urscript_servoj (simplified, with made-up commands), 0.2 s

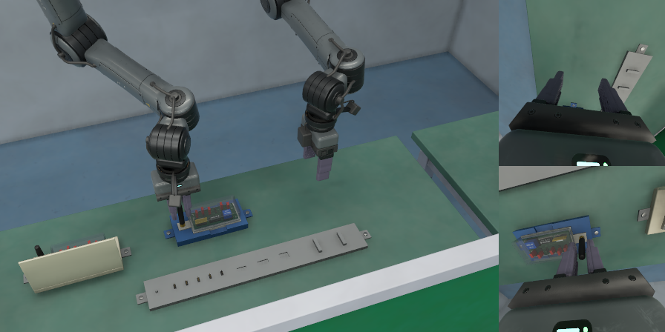R joints -23 -5 -36 98 63 -71 151, 218 -74 71, 0 0 -100, -1 -100 0, 21. L joints -29 5 10 114 -70 -80 -28, 220 255 117, 0 0 -100, 100 0 0, 67. Torso joints 654. Base. Camera 999 -158 969, -68 22 -70, 31 95 -1
right: servoj([-0.3975, -0.0801, -0.6201, 1.7043, 1.1032, -1.2474, 2.6291])
right: rq_move(199)
left: servoj([-0.4994, 0.0841, 0.1828, 1.9959, -1.2144, -1.4043, -0.4813])
left: rq_move(74)
set_torso([0.654])
set_base([0.000, 0.000, 0.0000])

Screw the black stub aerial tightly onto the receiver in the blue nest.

right: servoj([-0.3744, -0.0102, -0.6724, 1.7148, 1.0368, -1.2939, 2.5462])
left: servoj([-0.4992, 0.0866, 0.1782, 1.9949, -1.2108, -1.4032, -0.4798])
set_base([0.000, 0.000, 0.0001])
